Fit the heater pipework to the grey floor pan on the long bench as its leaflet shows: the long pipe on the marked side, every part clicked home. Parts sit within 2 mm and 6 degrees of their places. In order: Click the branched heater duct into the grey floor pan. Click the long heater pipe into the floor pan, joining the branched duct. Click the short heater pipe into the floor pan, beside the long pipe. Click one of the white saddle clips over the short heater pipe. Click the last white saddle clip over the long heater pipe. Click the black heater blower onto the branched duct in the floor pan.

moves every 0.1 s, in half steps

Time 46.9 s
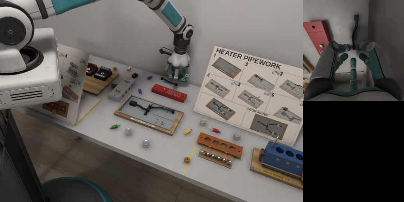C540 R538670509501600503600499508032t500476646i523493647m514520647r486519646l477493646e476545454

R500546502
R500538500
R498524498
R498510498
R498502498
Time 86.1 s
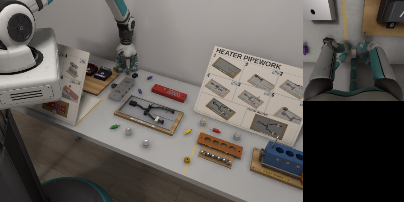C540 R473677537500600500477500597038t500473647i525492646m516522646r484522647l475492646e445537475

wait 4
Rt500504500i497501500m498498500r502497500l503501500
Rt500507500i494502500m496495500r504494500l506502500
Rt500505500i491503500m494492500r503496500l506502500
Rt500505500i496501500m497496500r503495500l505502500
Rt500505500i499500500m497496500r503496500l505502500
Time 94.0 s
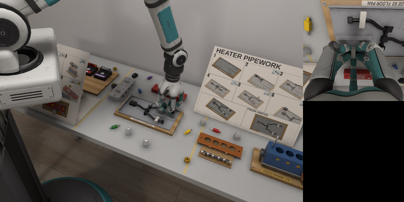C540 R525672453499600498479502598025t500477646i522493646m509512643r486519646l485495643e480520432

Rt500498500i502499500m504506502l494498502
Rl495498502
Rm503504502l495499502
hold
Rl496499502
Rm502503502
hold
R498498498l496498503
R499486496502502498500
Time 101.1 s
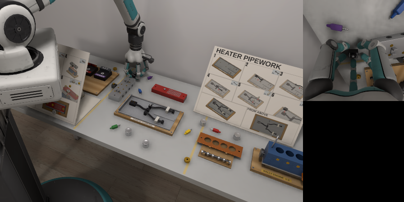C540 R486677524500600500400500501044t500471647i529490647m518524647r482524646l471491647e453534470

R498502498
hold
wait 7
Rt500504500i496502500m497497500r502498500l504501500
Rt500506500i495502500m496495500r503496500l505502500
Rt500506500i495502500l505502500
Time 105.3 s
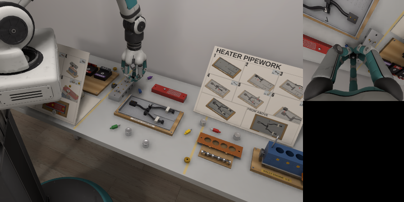C540 R486655480500600501446499584020t500486646i513495645m511516647r488515646l481494646e453502446

R500520396498562500500
R500522414500554500500
R499524438500540500500t499509495i491507494m489487491r510486490l516507491
R498522461500528500500t499507496i494506496m491489493r508488492l513506493
R498520479500514500500t499507496r509488492
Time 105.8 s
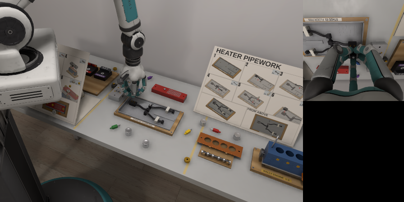C540 R485661463500600501483499599020t500485646i514495646m512517647r488515646l480494646e459502440

R499518487500504498500t499507496m490489493r509487491
R500516492t499507496
R499516494502500498500
R499516496
R498514498502500498500
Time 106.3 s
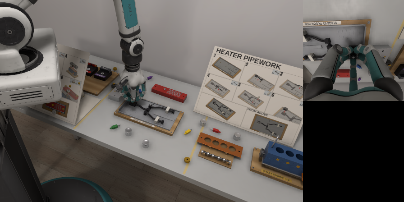C540 R485666461501600502483498599020t500485646i514495646m512517647r488515646l481494646e462506441

hold
hold
R498498498
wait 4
Rt499507497i494506496r510486491l513507493
hold
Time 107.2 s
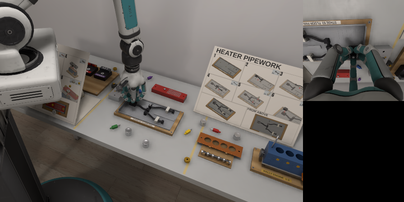C540 R485667461502600502483498599020t500485646i514495646m512517647r488515646l481494646e463506442

hold
R500502498500496500500
R500506498500494498500
R500508498
R498508500
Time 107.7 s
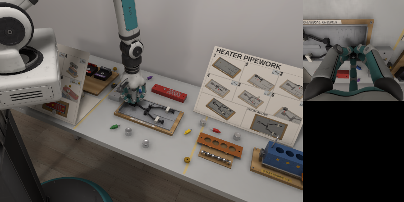C540 R486668461502600502481498598020t500485646i514495646m512517647r489515646l480494646e463507442

R498506500502500500500
R498504498
Rt499507496m489488492r511485490l514507493
R498502498t499506496i495506496m490488492r510486490l513507493
Rt499506497
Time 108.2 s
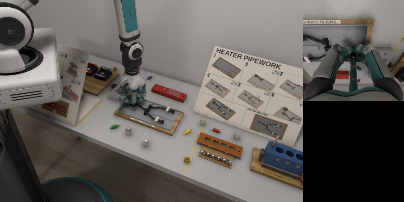C540 R486670462502600503481497598020t500485646i514495646m512517647r489515646l480494647e464509443

R498498498t499506497
Rt499509495i491507494m488486490r512483488l516508490
Rt499516490i482510487m482479483r517477481l525511483
R498500498t499519487i477512483m480475478r519473476l529512479
R498504498t499519488m479475478
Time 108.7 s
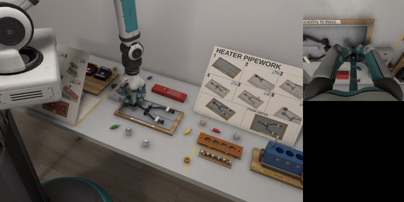C540 R486670462502600503481497598019t500487645i513495645m511516646r489515646l481494646e464509443

R498508498t499518489r520473475l529512479
R498514498t499519488i478512483m478474476r521471473l531513477
R498520498t499521486i475513480m476471473r523469469l534514474
R498526498t500525481i467511471m477468469r523469470l537512470
R498530498t500526480i466512469m476467467r523468468l539512468
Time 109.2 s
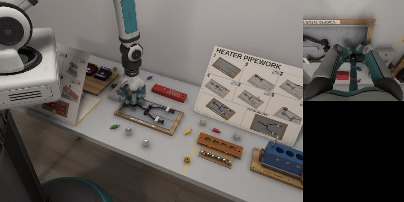C540 R486671462502600504481497598017t500487644i512495644m511515645r489515645l481494645e465510443

R498530498m476467468
Ri467512470
R500520498
R500510498
R498502498
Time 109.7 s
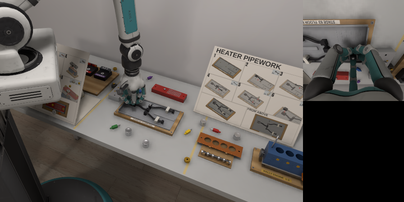C540 R486671462502600503481497598017t500488644i511495644m511514645r488514645l482492646e465510443

R498496498t500520486i474510479m481475478r519475478l530511478
R498494498t500507496i491504494m493490494r507490494l512504494
Rt500500499i501501500m499500500r500499500l501500500
Rt500500499i501500500m500500499r500500499l500500499
Rt500500499m500500499r500500499l500500499
Ri500501499m500500499r500500499
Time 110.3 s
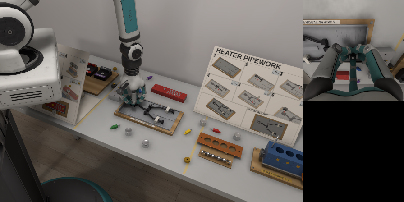C540 R486670462502600503481497598023t500485645i513493644m513517646r486517646l479492646e464509443

Rt500498499i503500499m501501499r499501499l499500499
Rt500497499i504500499m502502499r499502499l498499499
Rt500497500m502502500r499502500l497499500
Rm501501500l498500500
Rt500496502i504499502m500501501r500501501
Rt500496502i505499503l500501501
Rt500496502i505499503m500501501l501501501
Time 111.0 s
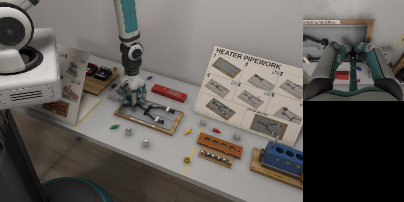C540 R486670462502600503481497598029t500480645i518493644m514519646r485519646l476491646e464509443

Rt500497501
hold
R501496496i501500500
R500482498i501500500
R498464498t500498500i503500500m501502500r499502500l498500500
R500444502t500495500i506499500m503504500r497505500l495499500
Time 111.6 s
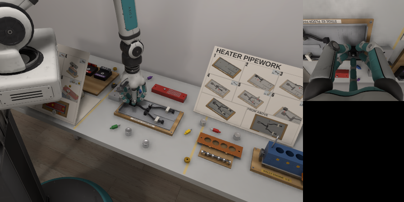C540 R486667462502600503481497598033t500475647i523492647m515520646r485519646l477492647e463506441

R500430508t500491500i508497500m505507500r495507500l492498500
R506422522t500490500i510497500m506508501r494509501l490497500
R510422531t500489500i511496500m507509501r494509501l489496500
R510434531t500490500i511497500m506509500r494509500l489497500
R507448526
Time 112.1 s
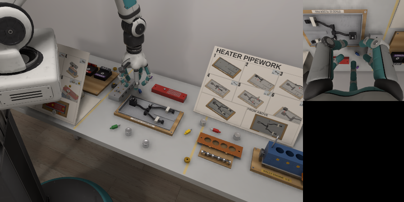C540 R487648468502600503481497598062t500460647i537488647m523531647r477531647l463488647e452494436

R505464517r497504500l496499500
R502478509
R500490502
hold
hold
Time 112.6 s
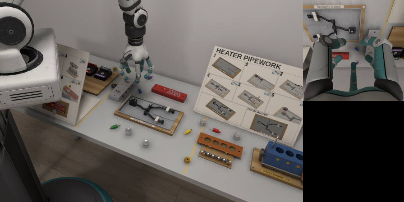C540 R488643471502600503481497598069t500457647i541487647m525535646r475535647l459487647e449491434

hold
hold
hold
hold
hold
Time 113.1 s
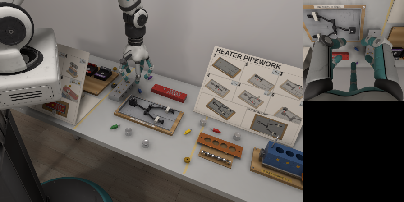C540 R488643471502600503481497598069t500457647i541487647m525535646r475535647l459487647e449491434

hold
hold
hold
hold
hold
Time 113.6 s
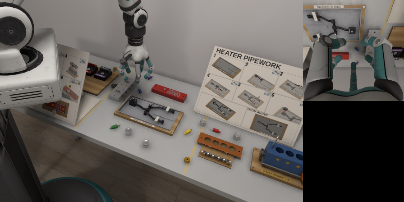C540 R488643471502600503481497598069t500457647i541487647m525535646r475535647l459487647e449491434

done
